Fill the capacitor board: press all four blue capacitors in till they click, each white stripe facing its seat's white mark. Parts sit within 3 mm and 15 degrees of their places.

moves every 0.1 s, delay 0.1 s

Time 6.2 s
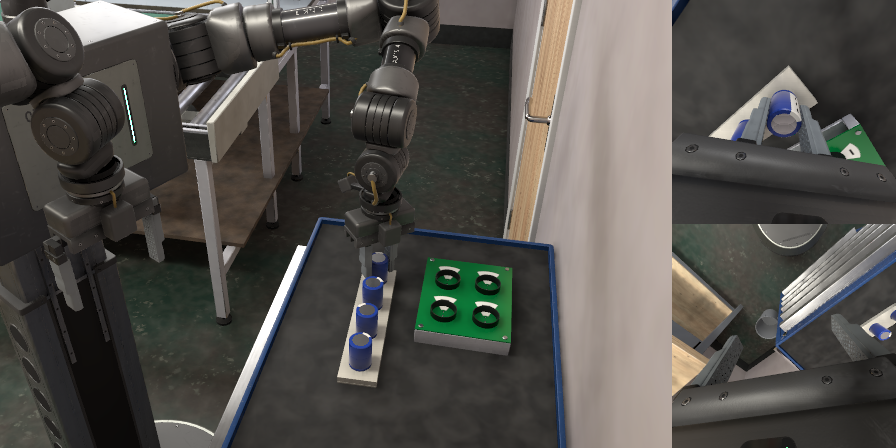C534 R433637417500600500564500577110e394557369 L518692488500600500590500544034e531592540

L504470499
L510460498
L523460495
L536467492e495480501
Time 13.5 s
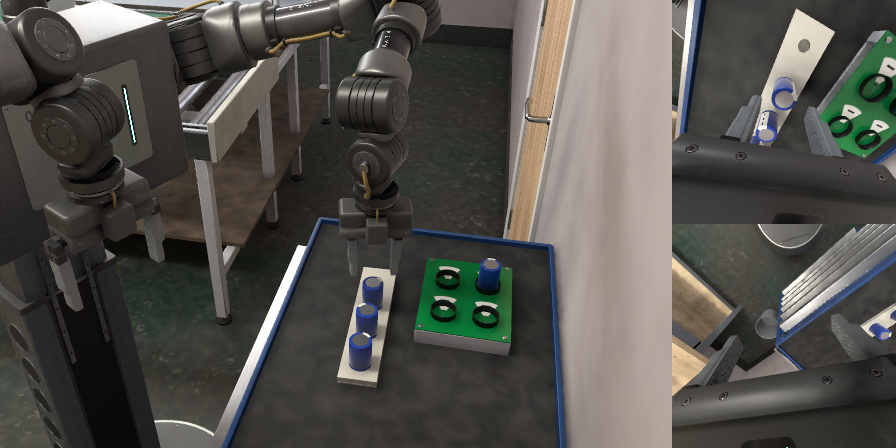C534 R433637417500600500564500577110e394557369 L515678472500600500600500502054e529585526

hold
L500505500
L500512501
L500519501
L500522501e502512496
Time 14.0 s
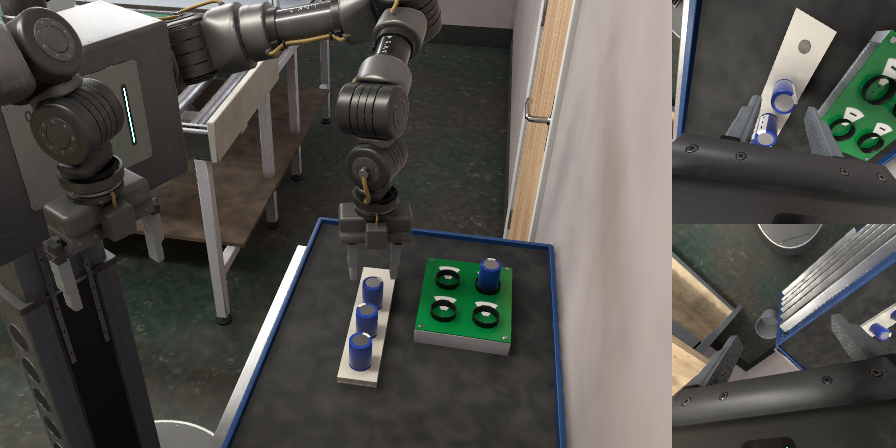C534 R433637417500600500564500577110e394557369 L515681472500600500600500502054e529586525

L500521500e502511496
L499520500e502512496
L499515499
L500510500
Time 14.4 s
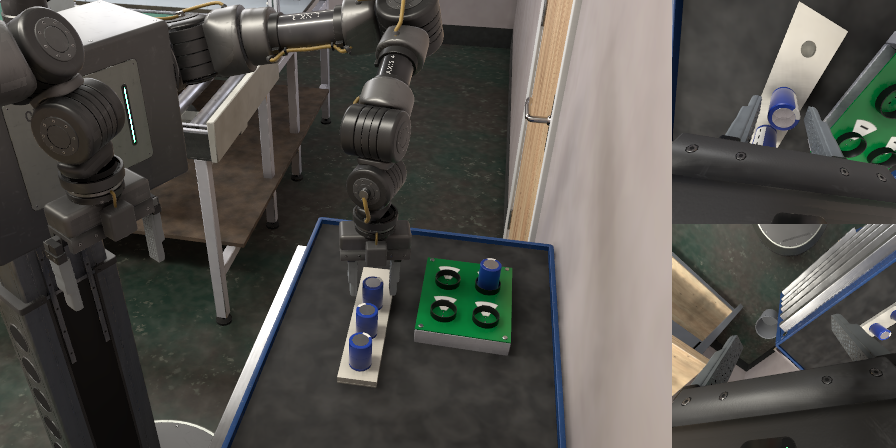C534 R433637417500600500564500577110e394557369 L515690472500600500600500502054e530591524

L501504500
hold
hold
L499500500500500500460
L499500500500500500460
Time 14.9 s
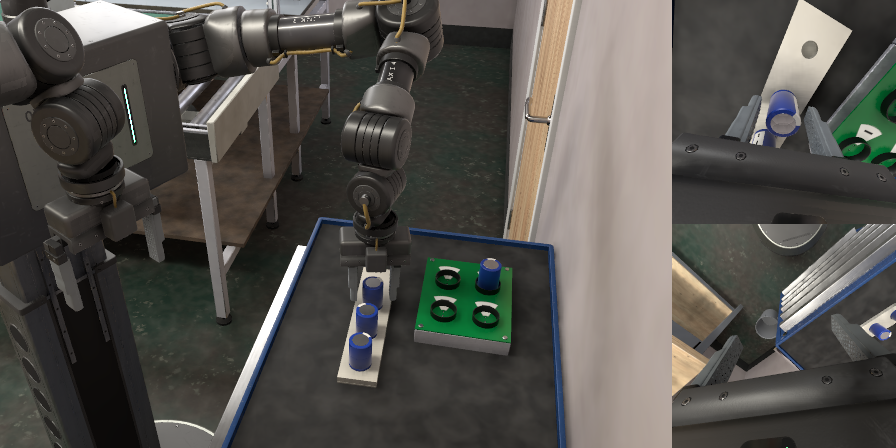C534 R433637417500600500564500577110e394557369 L515692472500600500600500502054e530593523

L500500500500500500460
L500500500500500500460
L500500500500500500465
hold
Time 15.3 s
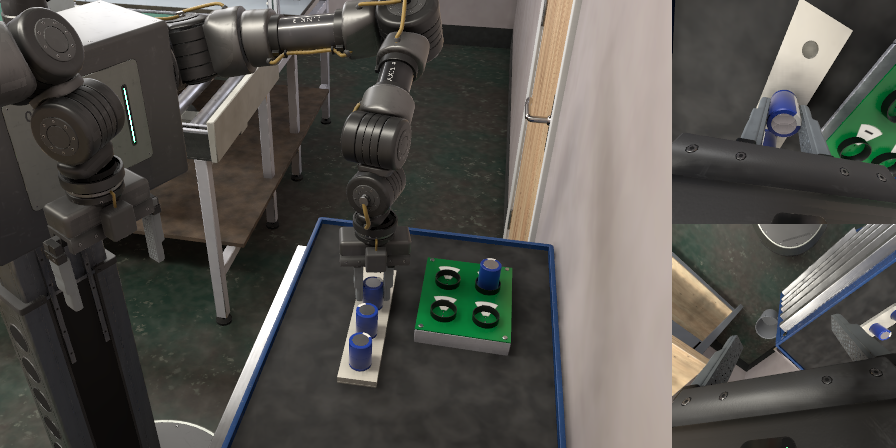C534 R433637417500600500564500577110e394557369 L515692472500600500600500502034e530593523

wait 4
L500493500
L500484500
L505469499500497500500
L511459497500494500500
L522460493500489500500
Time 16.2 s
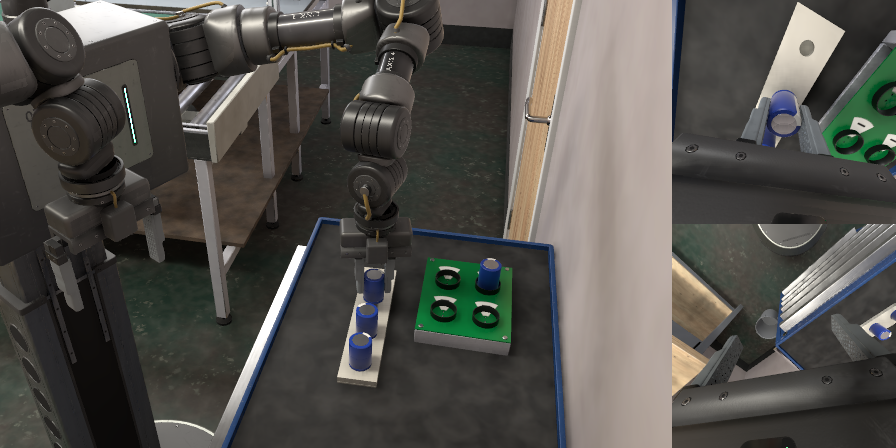C534 R433637417500600500564500577110e394557369 L516686472500600500600500504034e530589525

L532467490500484500500e495481501
L539479489500481500500e496488495
L541488488500481500500e497495490
L541495488500481500500
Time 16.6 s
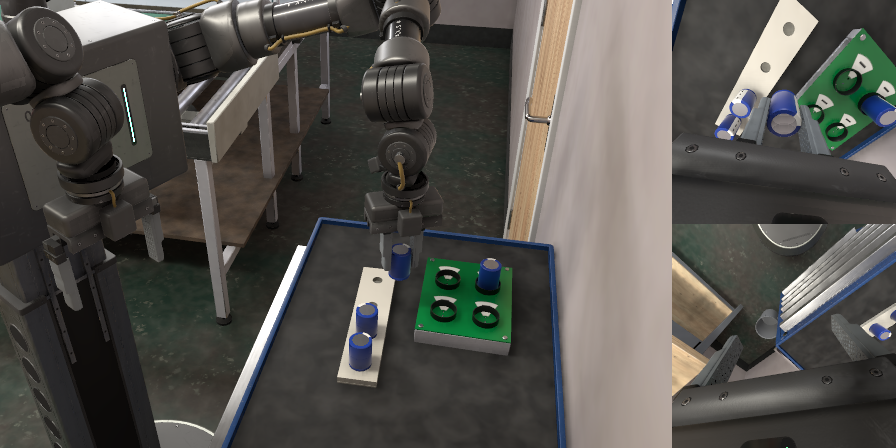C534 R433637417500600500564500577110e394557369 L530671468499600500596501527034e528581524

L540498488500481499500
L539500488500480499500
L539500488500480499500
L538500489500481499500
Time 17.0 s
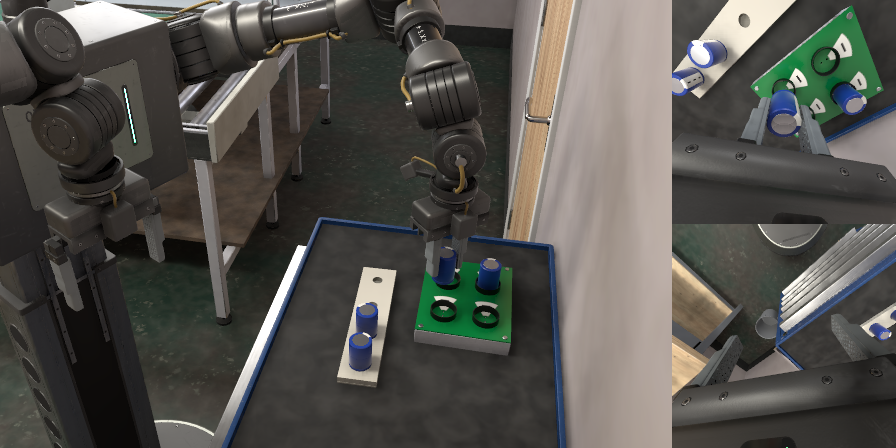C534 R433637417500600500564500577110e394557369 L544671463499600500587501550034e527583519

L535500490500483499500
L526500492500488499500
L516500495500492499500
L507499498
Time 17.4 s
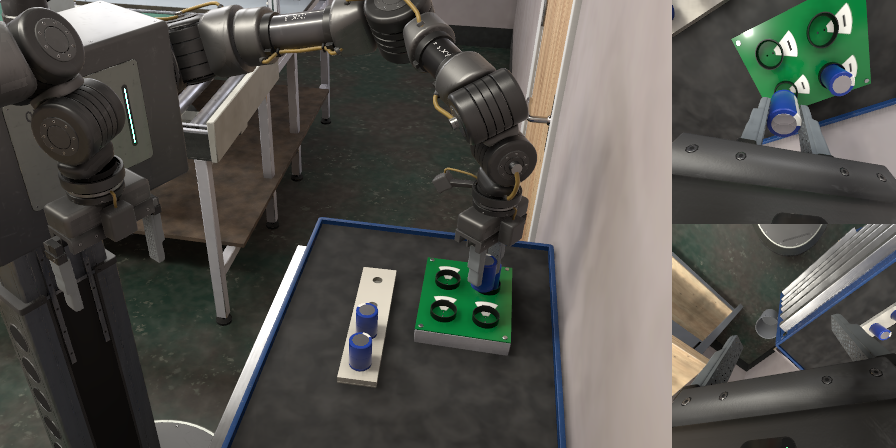C534 R433637416500600500564500577110e394557369 L558671459500600500573501569034e525587509

hold
L500499500500500500500
hold
hold
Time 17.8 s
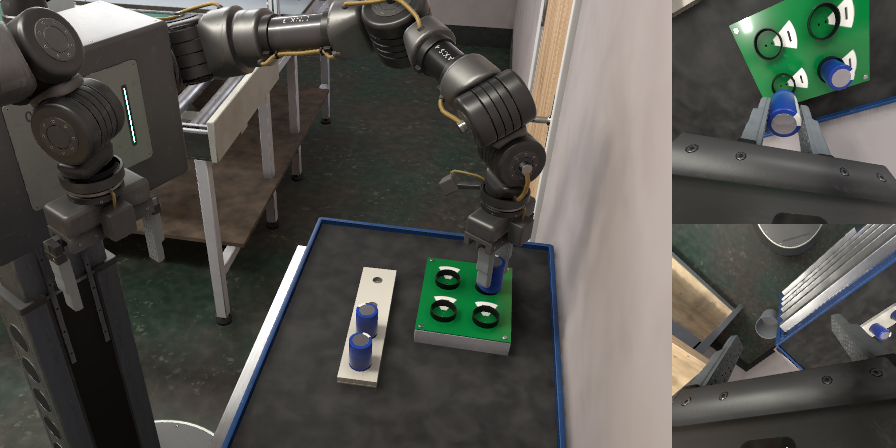C534 R433637417500600500564500577110e394557369 L560670458500600500570500571034e525588507

L500507500
L500515500
L500522500
L500525500e502513498
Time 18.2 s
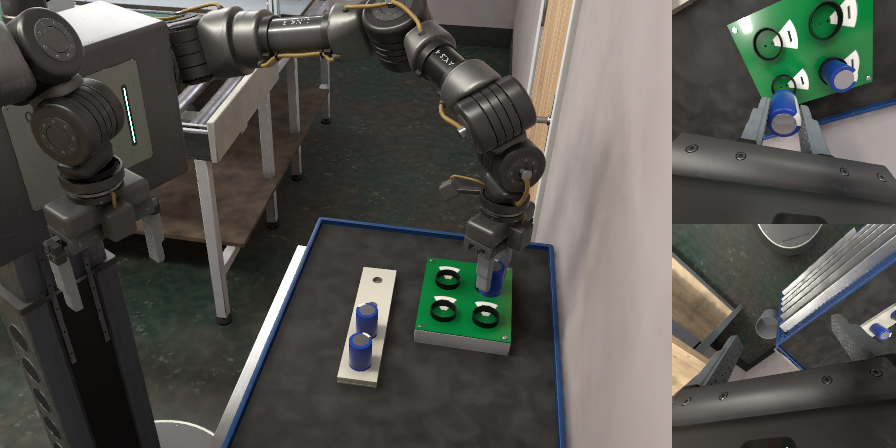C534 R433637417500600500564500577110e394557369 L560674458500600500570500571034e525590507

L500524500e502512499
L500521500e501510498
L500515499e501509499
L499511500
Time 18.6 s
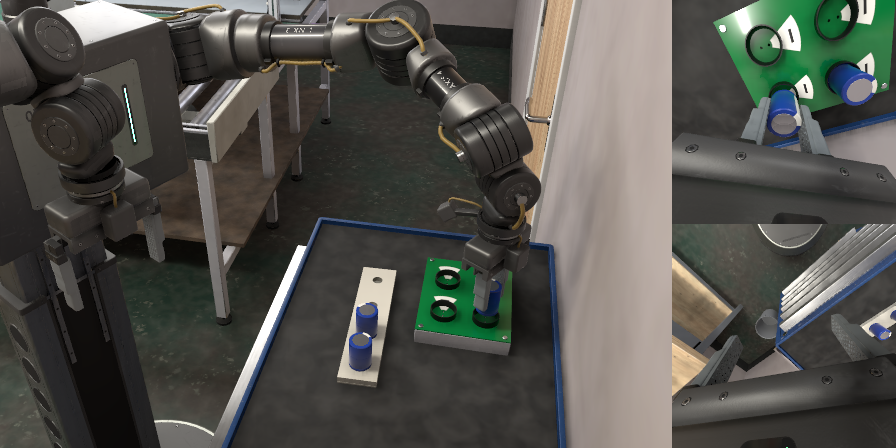C534 R433637417500600500564500577110e394557369 L561683458500600500570500571034e526595506

L499509500
L500509500
L500511500
L500515500
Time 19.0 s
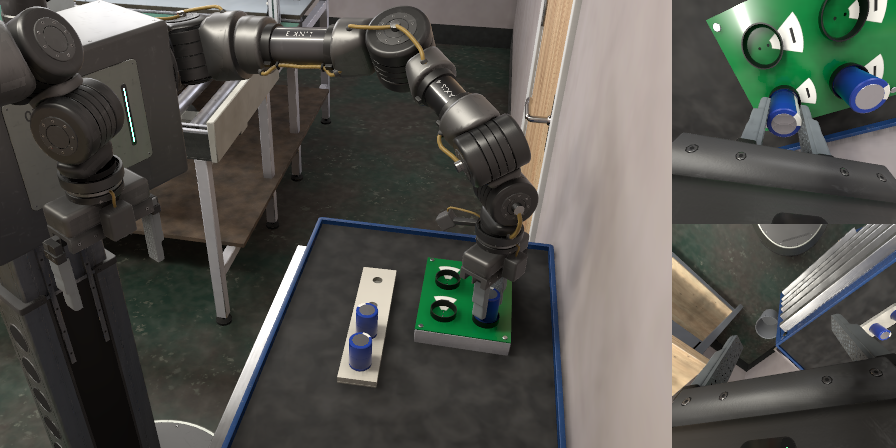C534 R432637417500600500564500577110e394557369 L560686458500600500570500571034e526597506

L500518500
L500520501
L500518501
hold
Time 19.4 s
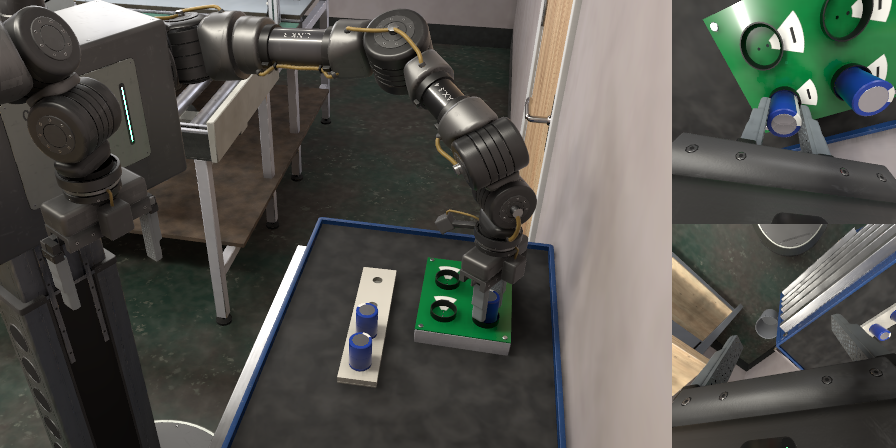C534 R432637417500600500564500577110e395557369 L560688458501600499570500571034e526598505

hold
L500512501
L500505501
L500502501
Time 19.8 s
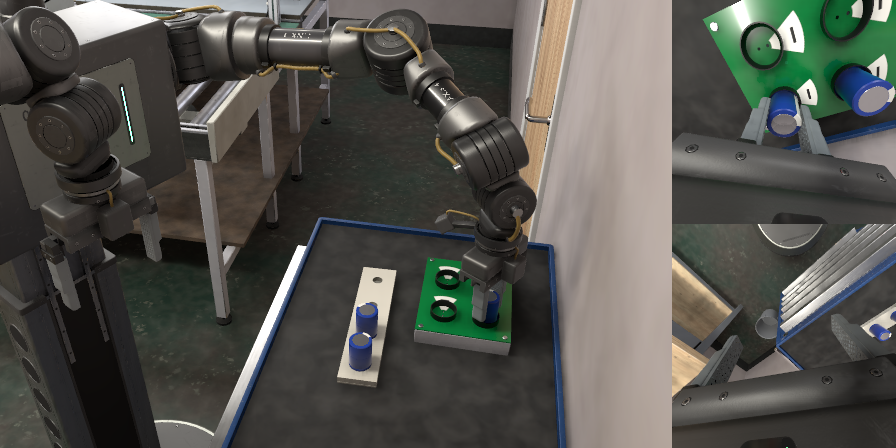C534 R432637417500600500564500577110e394557369 L560688458501600499570500571034e526598506

L500499500
hold
L500498500
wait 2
L500498500500499500520
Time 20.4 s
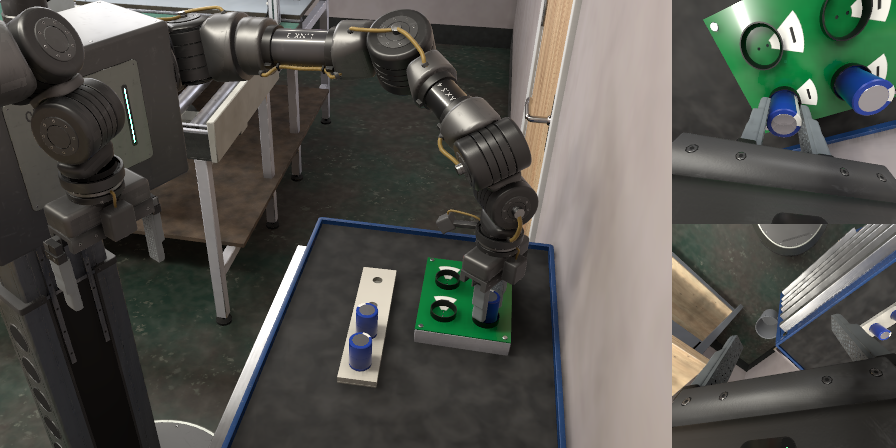C534 R433637417500600500564500577110e394557369 L560688458500600500571500571034e526598506

hold
hold
hold
hold
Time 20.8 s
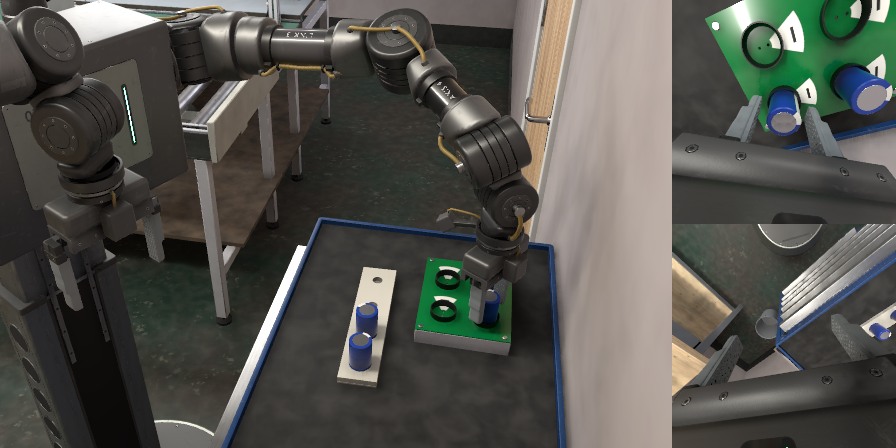C534 R433637417500600500564500577110e394557369 L561687458500600500570500572054e526598506

hold
L499494501
L498486501500501500500
L492474500500502500500
L483468499500504500500
L469472498500508500500e500475514
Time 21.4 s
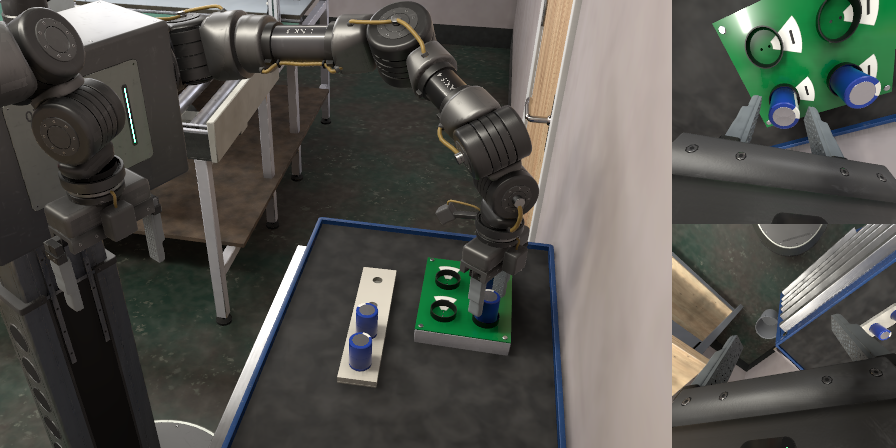C534 R433637417500600500564500577110e394557369 L559682458500600500571500571054e526594507

L456482497500511500500e500479515
L449492496500513501500
L448499496500514501500
L447503496500514501500
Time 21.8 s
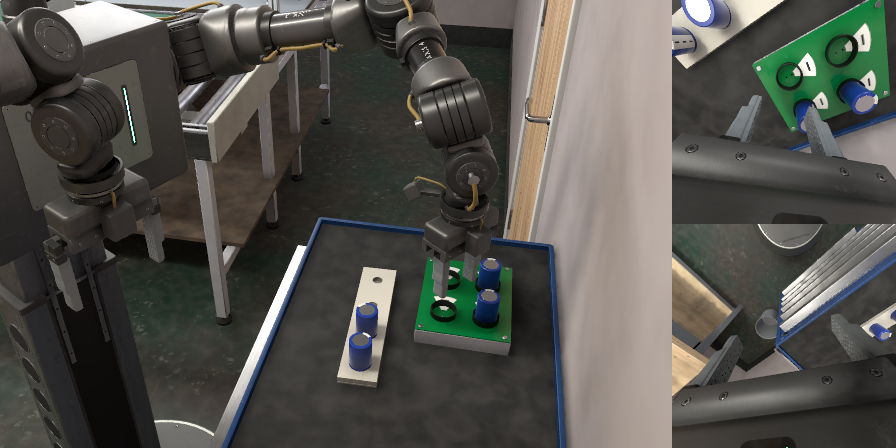C534 R433637417500600500564500577110e394557369 L543674457500600499580500560054e526586513

L448506496500513500500
L451508496500512500500
L454510497500512501500
L466508497500509501500e497501489
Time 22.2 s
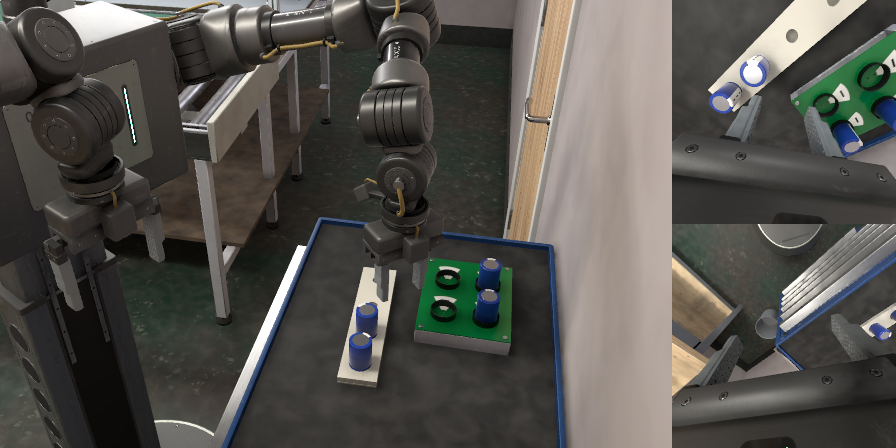C534 R433637417500600500564500577110e394557369 L523676455501600499590500544054e526586513

L478506498501506501500
L490503499
hold
hold
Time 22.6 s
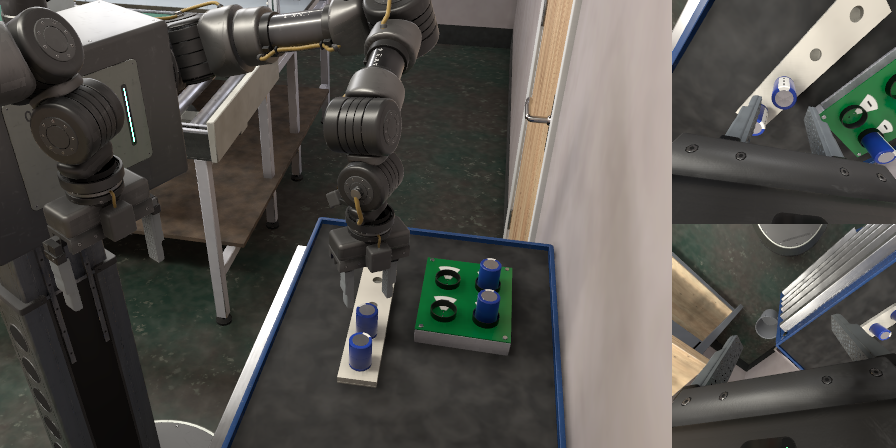C534 R433637417500600500564500577110e394557369 L512678455500600500594500535054e525586509

L500500501
hold
L500503501
L500509500
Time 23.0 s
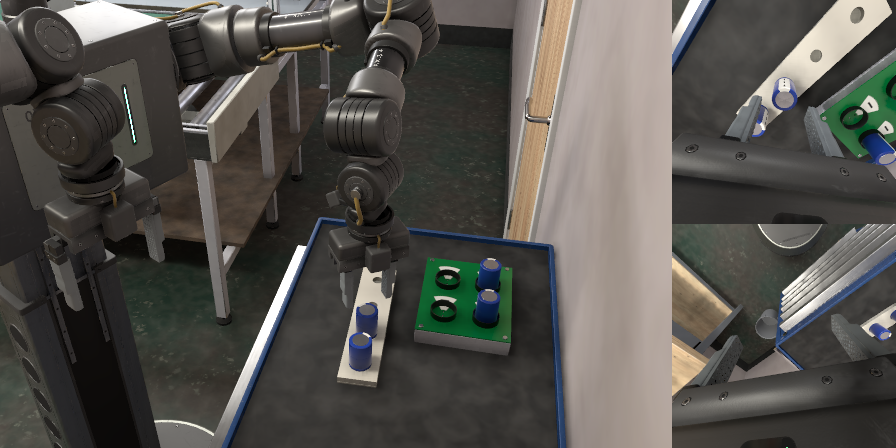C534 R433637417500600500564500577110e394557369 L512678455500600500594500535054e525587510

L500515500
L501520500
L500522501
L500522501
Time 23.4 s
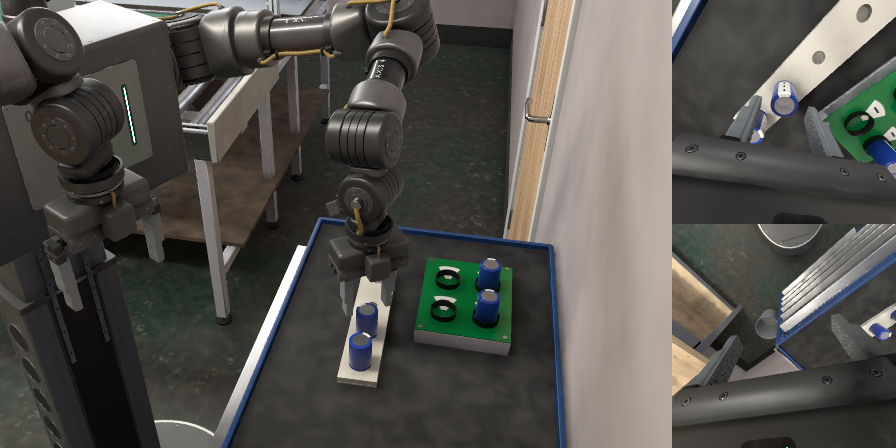C534 R433637417500600500564500577110e394557369 L512684455499600500594500535054e526590509

L500517500
L500512500
L499507500
L500503500
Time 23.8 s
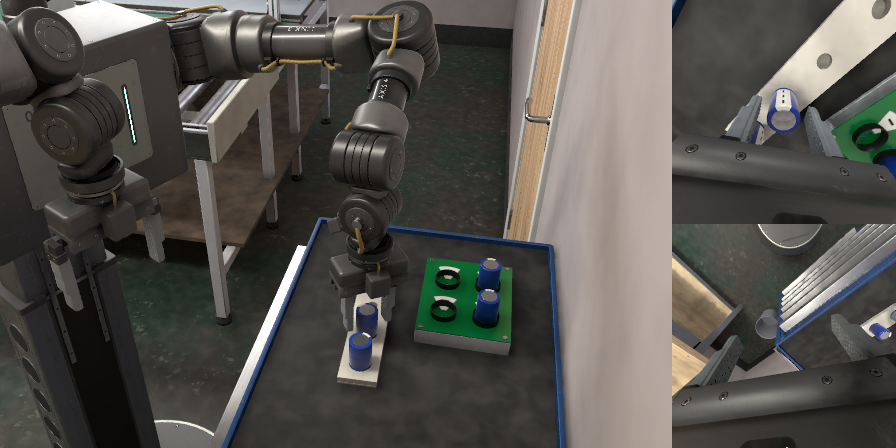C534 R433637417500600500564500577110e394557369 L512691455499600500594500535054e527596508

hold
hold
L500500500499500500460
L500500500499500500460
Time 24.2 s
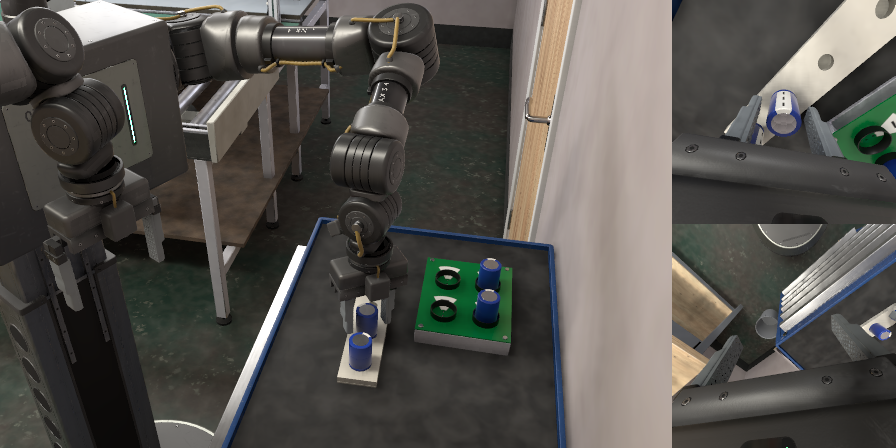C534 R433637417500600500564500577110e394557369 L512692455500600500594500535054e527596508

L500500500500500500460
L499500500500500500460
L499500500500500500490
L500500500500500500490
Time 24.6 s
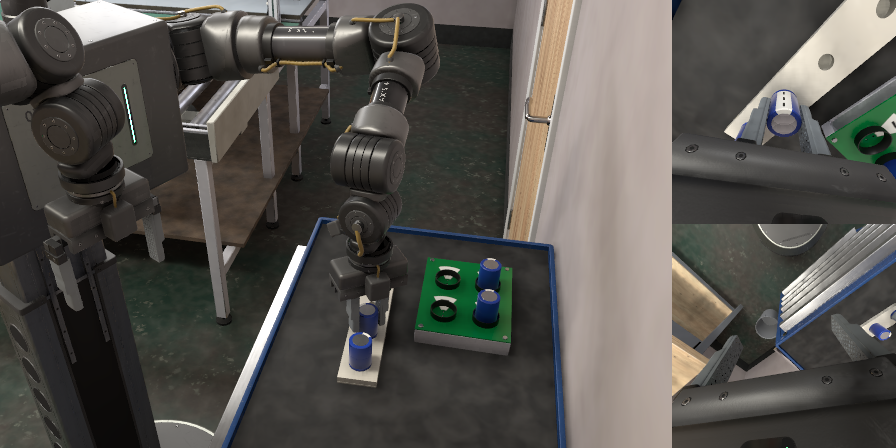C534 R433637417500600500564500577110e394557369 L512692455500600499593501535034e527596508

L500500500500500500490
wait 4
L500493501
L500485501
L503471502500502500500e498477506
L507461505500506500500
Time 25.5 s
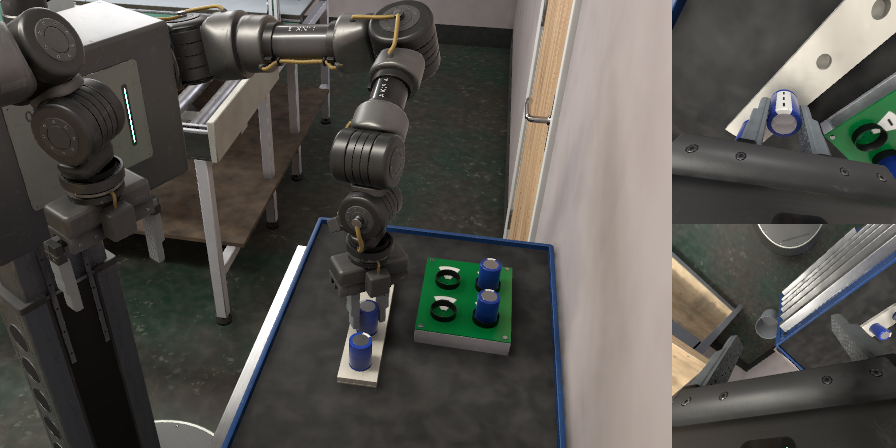C534 R433637417500600500564500577110e394557369 L512689455500600499593501535034e527595509

L518459513500512500500
L527467521501518500500
L535477527501523500500
L539487530500526500500
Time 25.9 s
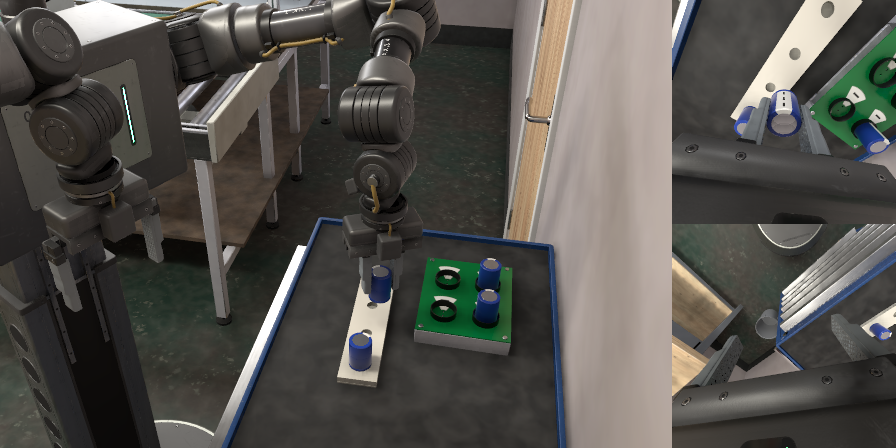C534 R432637416500600500564500577110e394557369 L519674460500600500598500520034e527584517

L542494532500527500500e503494531
L542498531500527500500e501493527
L540499530500527500500
L536499528500525499500
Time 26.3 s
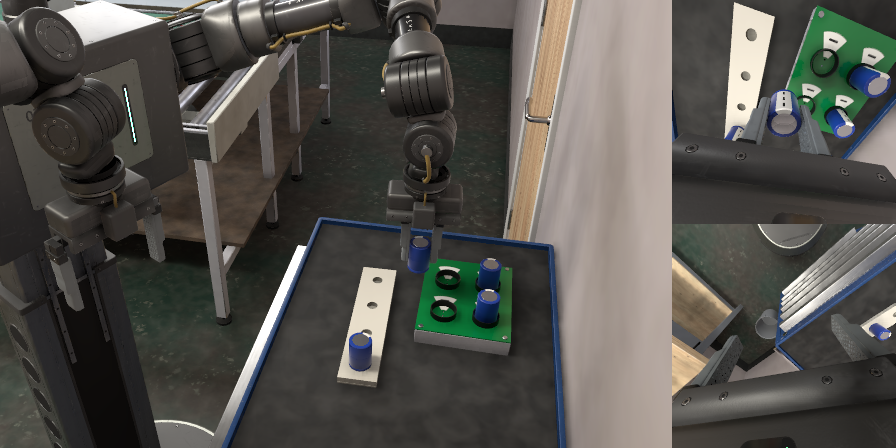C534 R433637417500600500564500577110e394557369 L536671472499600500599501483034e528580529

L527500521500519499500
L518500513500512499500
L508500506501506500500
hold
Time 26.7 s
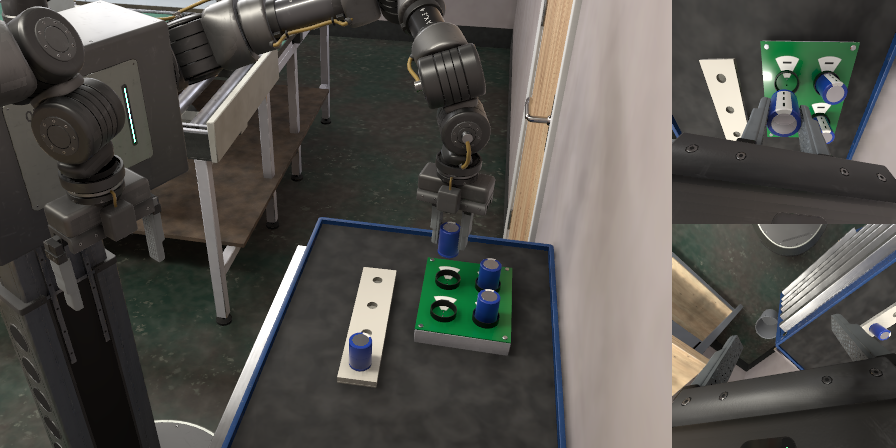C534 R433637417500600500564500577110e394557369 L548671481499600500590500457034e528580536

L499499499
hold
hold
L500507500
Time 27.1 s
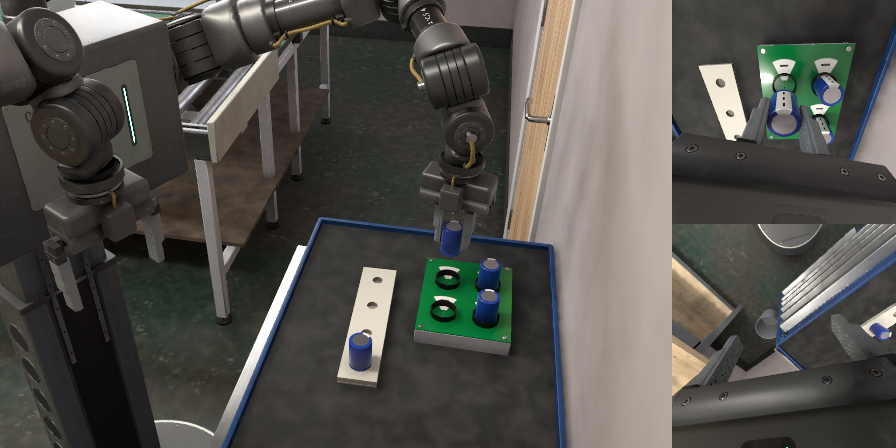C534 R433637416500600500564500577110e394557369 L548671482499600501589501455034e528580535

L500515500
L499522500
L499525499
L500524499
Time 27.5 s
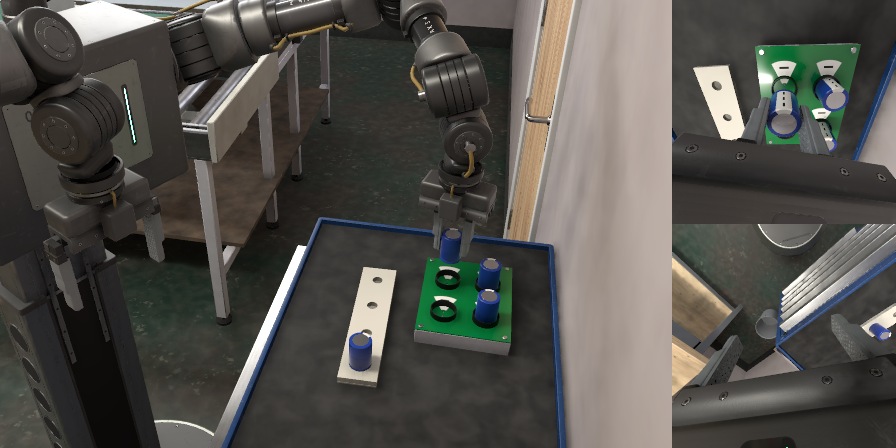C534 R433637417500600500564500577110e394557369 L548676482499600501589501455034e529583535

L500520500
L500515500e503514502
L499511500e503513503
L499510501
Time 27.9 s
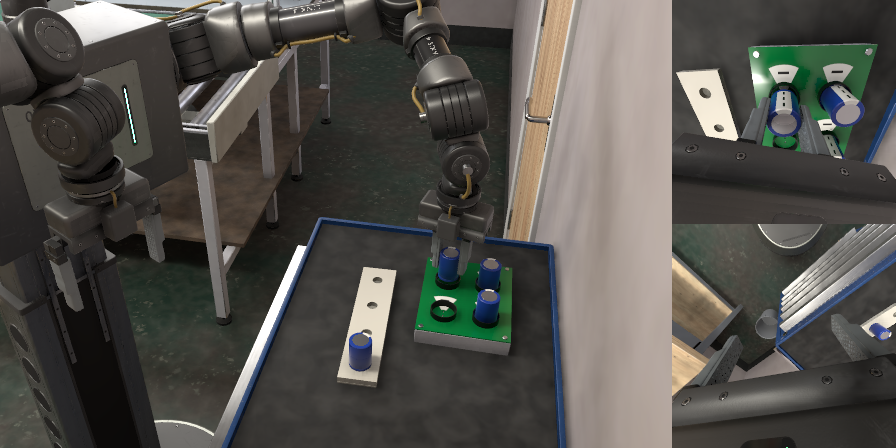C534 R433637417500600500564500577110e394557369 L548685481499600500589501455034e530589534

L500509500
L499511500
L499514500
L499517500
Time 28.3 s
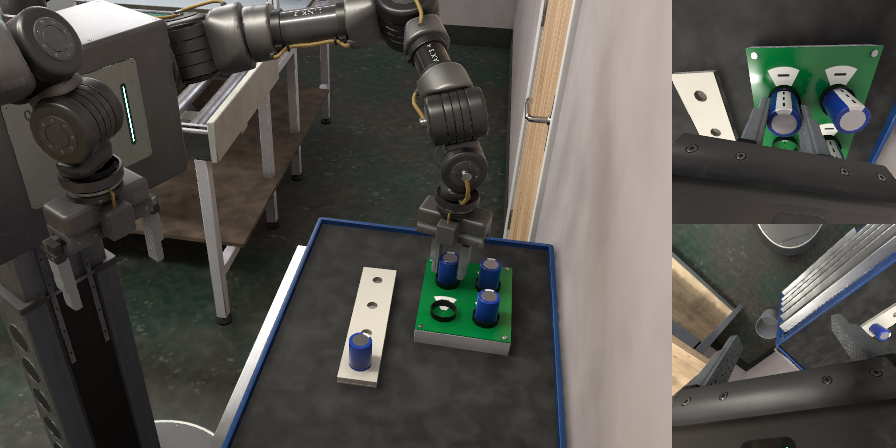C534 R432637417500600500564500577110e395557369 L548687482500600500590500455034e531592534

L499517500
L499518500
hold
hold
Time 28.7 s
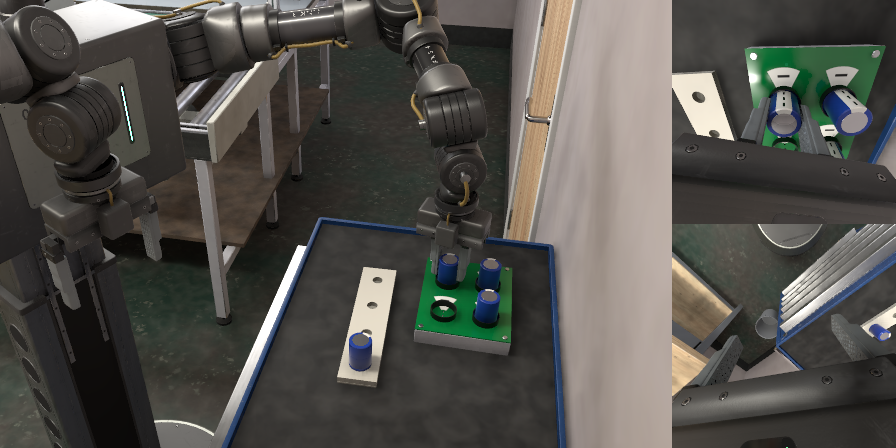C534 R432637417500600500564500577110e395557369 L548688482501600500590499456034e531593534

L499511500500501501500
L499505500
L499501500
L499499500
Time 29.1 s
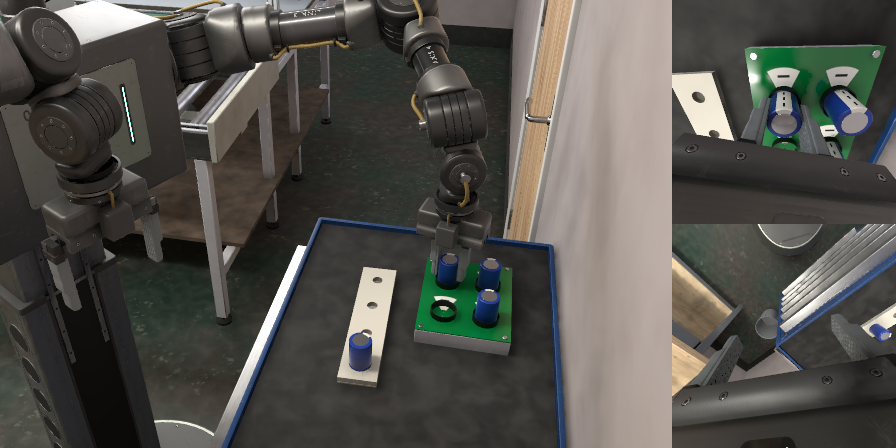C534 R432637417500600500564500577110e395557369 L548688482500600500590500456034e531593534

L499498500
hold
hold
L499498500500500501520
hold
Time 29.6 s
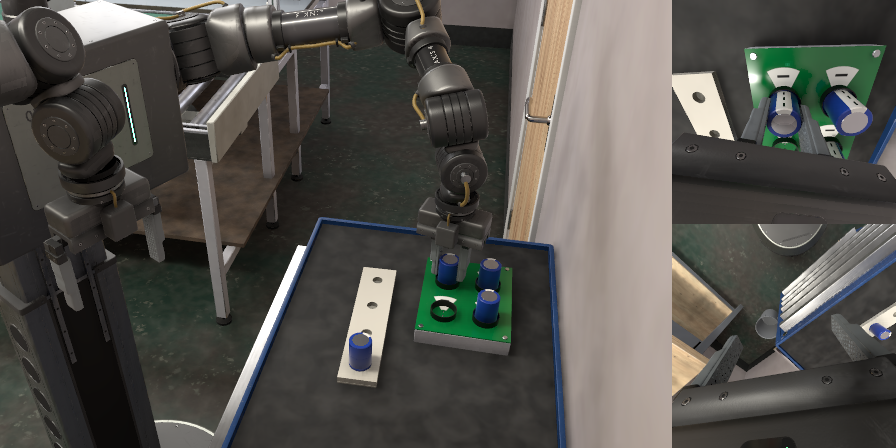C534 R433637417500600500564500577110e394557369 L548688482500600500589500455034e531593534

hold
hold
L500500500
hold
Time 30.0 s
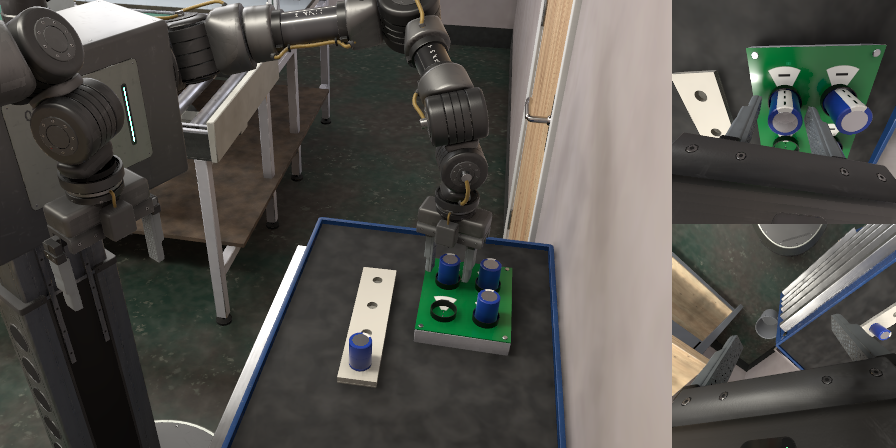C534 R433637417500600500564500577110e394557369 L548687482499600500589501455054e531592534

hold
hold
hold
L499494500
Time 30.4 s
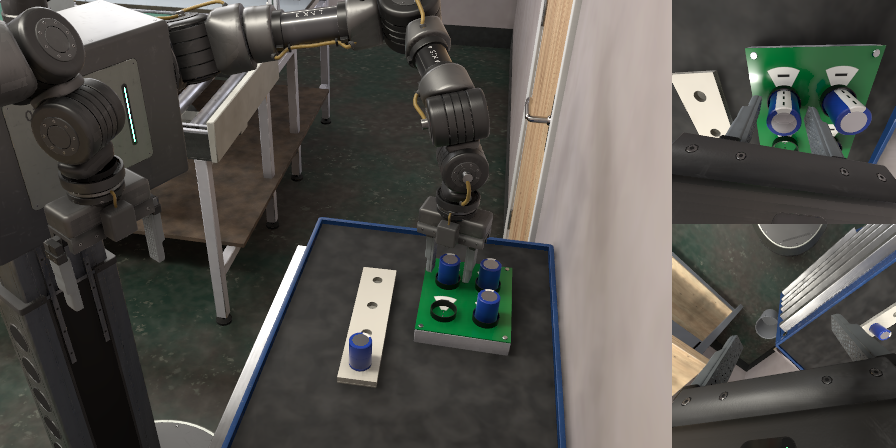C534 R433637417500600500564500577110e394557369 L548687482499600500589501455054e531593534

L499486499
L495474495
L489467488e495478495
L480472478e494479484
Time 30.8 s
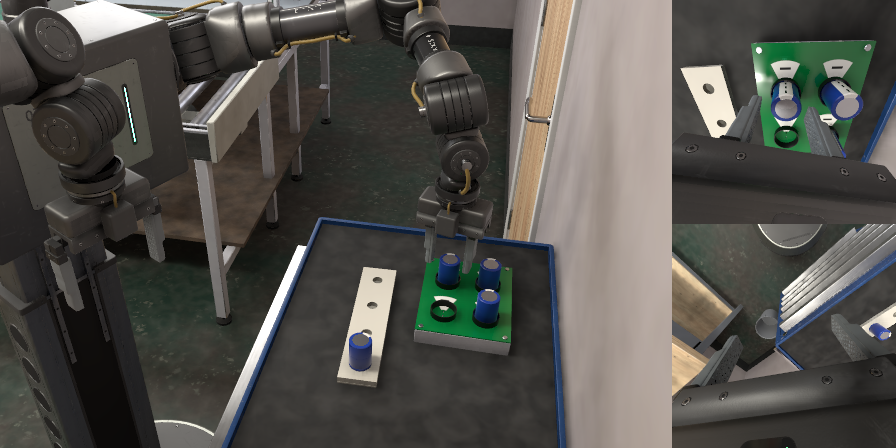C534 R433637417500600500564500577110e394557369 L547680480499600500589501455054e531589535

L471482468
L466492462
L466498460
L466502461500500500500
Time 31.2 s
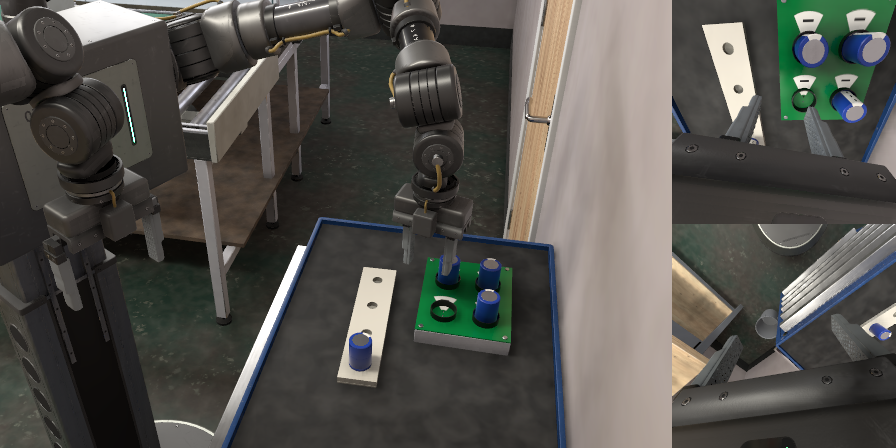C534 R433637416500600500564500577110e394557369 L533673465499600500589501455054e528584522

L466504462
L465504462
L465506462e488502461
L467507463
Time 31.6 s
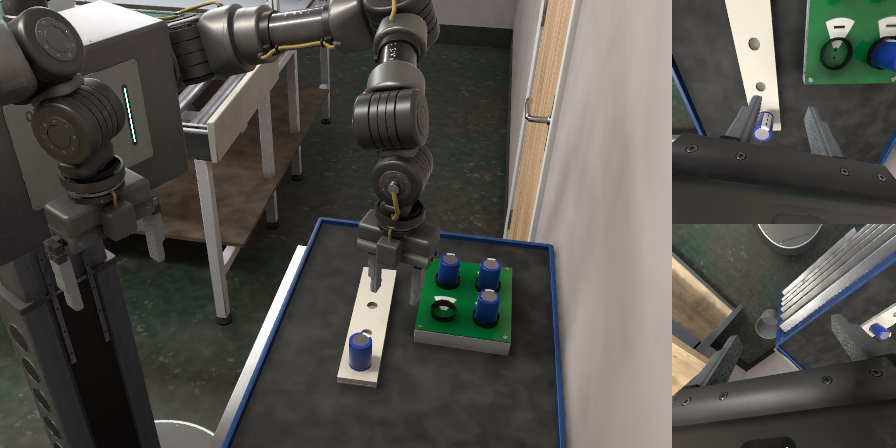C534 R433637417500600500564500577110e394557369 L521675452500600500589501455054e525585510

L470508466
L478507475
L487505485
L494502494
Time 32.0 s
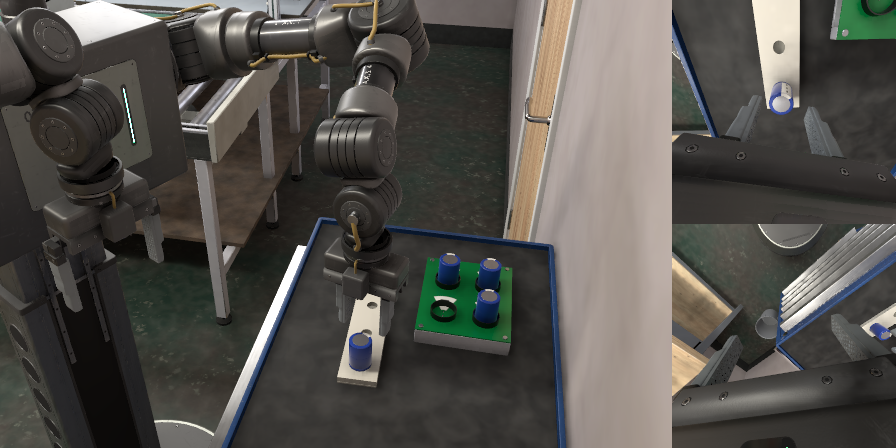C534 R433637416500600500564500577110e394557369 L510678439500600500589501455054e520587496

hold
hold
hold
hold
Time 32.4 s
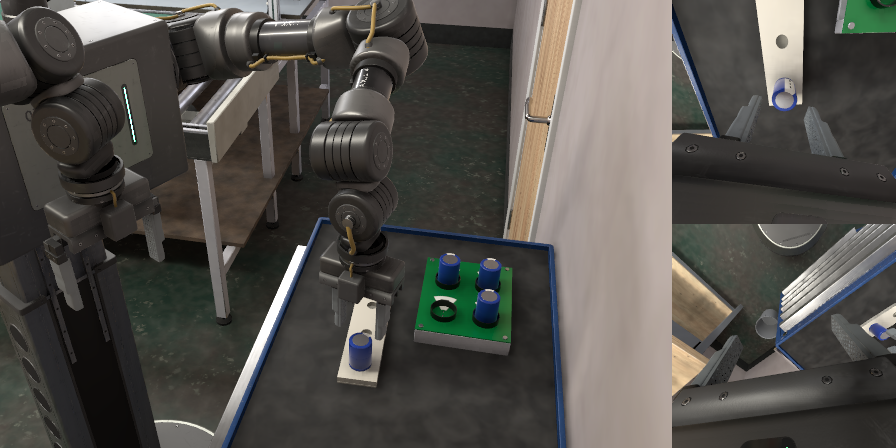C534 R433637417500600500564500577110e394557369 L509678438499600500589501455054e519587494

L500506500
L500512501
L501518501
L501521500
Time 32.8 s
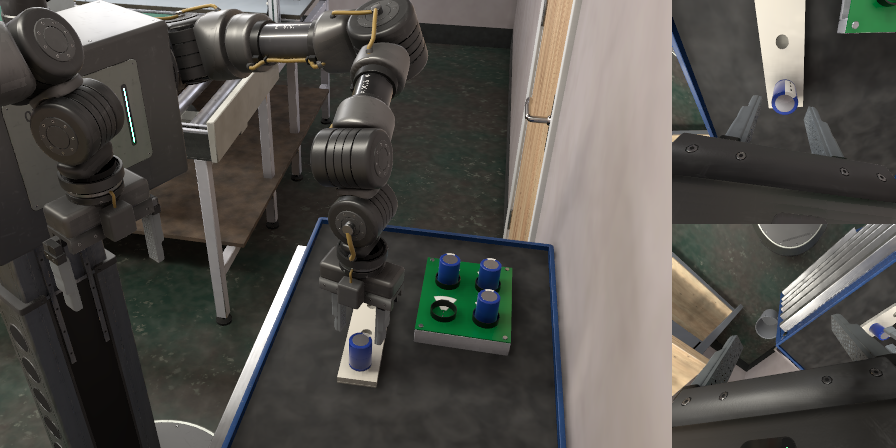C534 R433637417500600500564500577110e394557369 L509681438499600500589501455054e519589494

L500522500
L500520500
L499515500
L499510500
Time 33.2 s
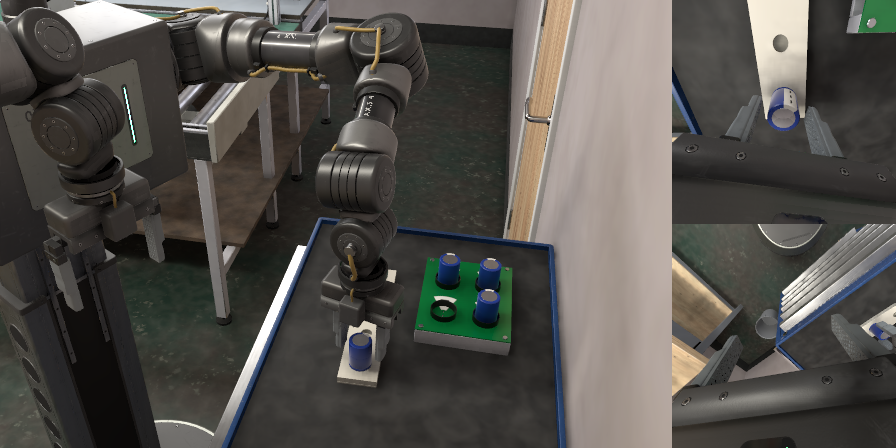C534 R433637417500600500564500577110e394557369 L509690438499600500589501455054e520595493

hold
L500501501
L500500500
L500500500500500500460
L500500500500500500460
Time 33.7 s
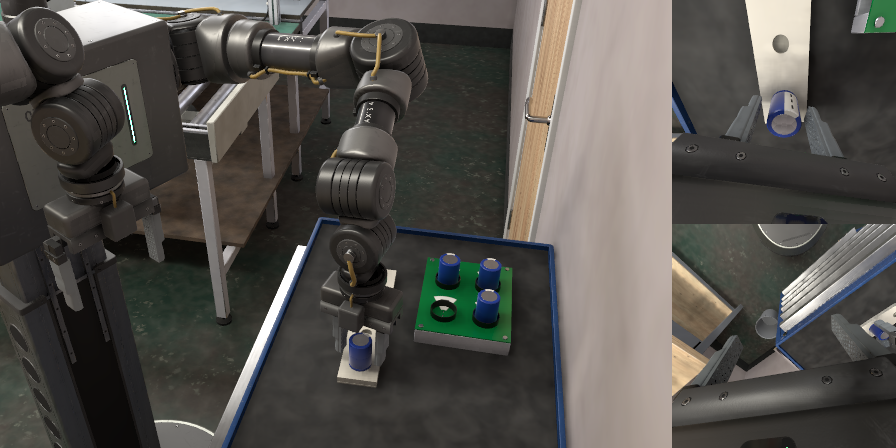C534 R433637417500600500564500577110e394557369 L509692438499600500589501455054e520597493

L500500500500500500460
L500500500500500500460
L500500500500500500465
hold
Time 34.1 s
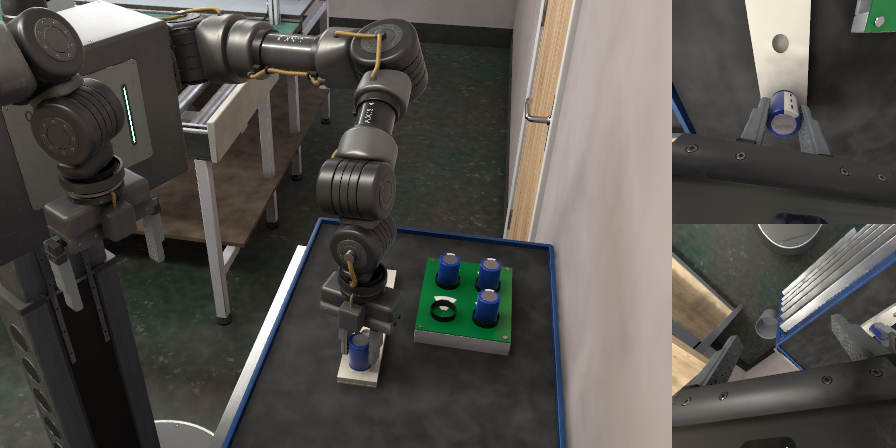C534 R433637417500600500564500577110e394557369 L509692438499600500589501455034e520597493

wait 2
L500494500e499493500
L500486501e499487502
L502473502500499500500
L507463505500497500500
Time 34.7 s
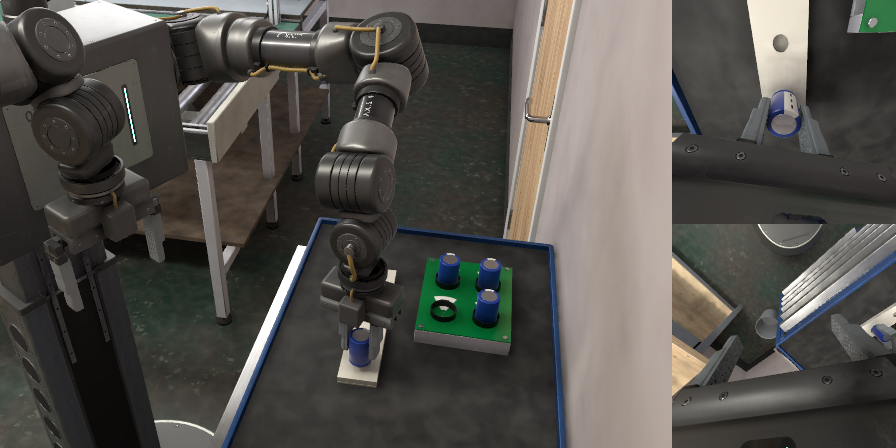C534 R433637416500600500564500577110e394557369 L510686439500600500590500456034e520593494

L516461511500493500500
L525466518500489500500e505477523
L533476523500486500500e505477526
L538485526500485500500e506483527
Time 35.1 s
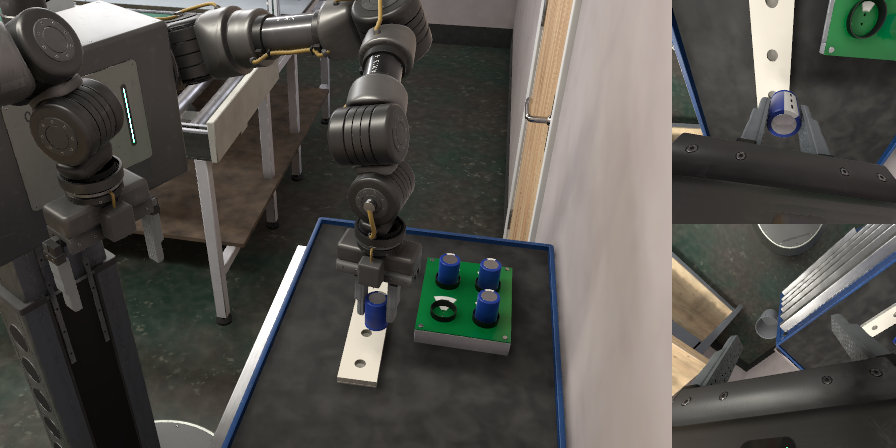C534 R433637417500600500564500577110e394557369 L517674444499600500594500466034e521585500

L540492527500484500500e508493527
L540497528501484500500e509500526
L539500527501484500500e508503523
L536500525500485499500e507504520
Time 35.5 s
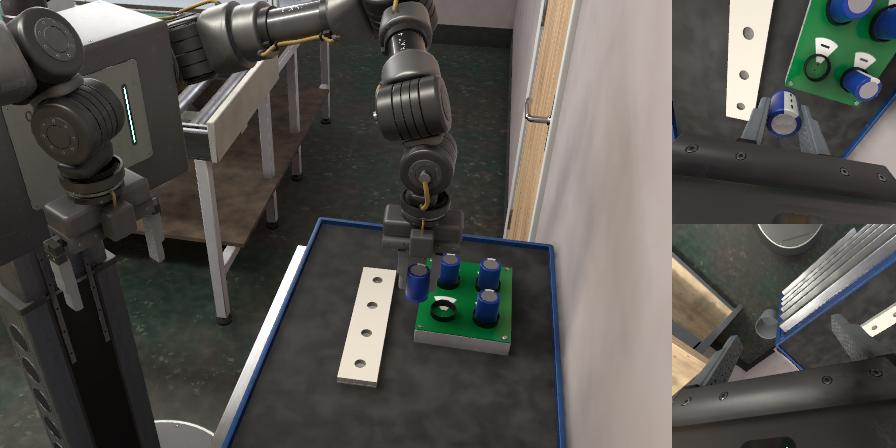C534 R433637417500600500564500577110e394557369 L533671455499600500599501488034e524581511

L527500518500489499500e504502514
L517500512500493500500
L507499505
L502499501
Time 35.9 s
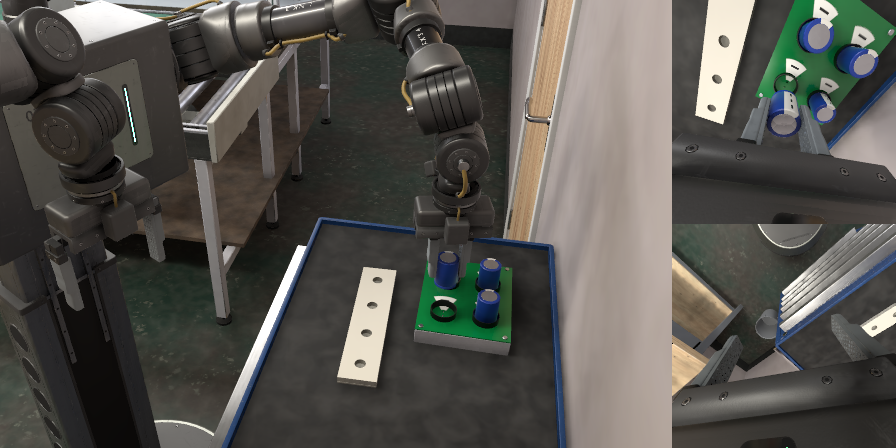C534 R433637417500600500564500577110e394557369 L544671462499600500600501502034e526582517

L500499500500500499500
hold
hold
hold
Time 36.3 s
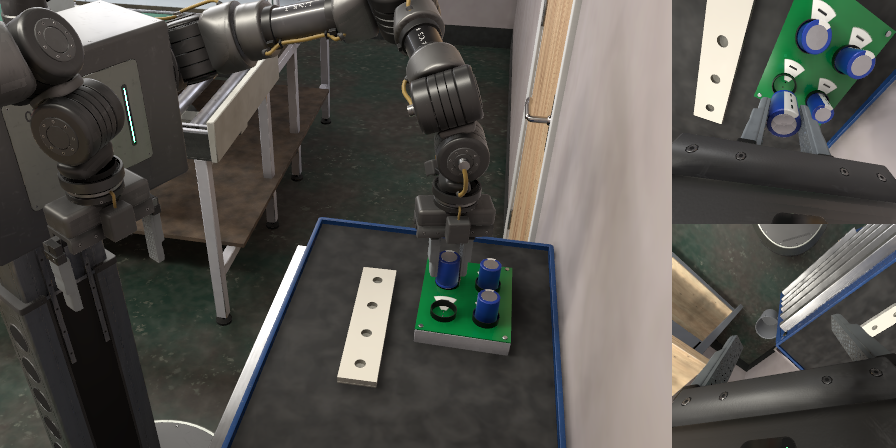C534 R433637417500600500564500577110e394557369 L544671462500600500600500503034e526582518

L500507500
L500515500
L500523500
L500525500
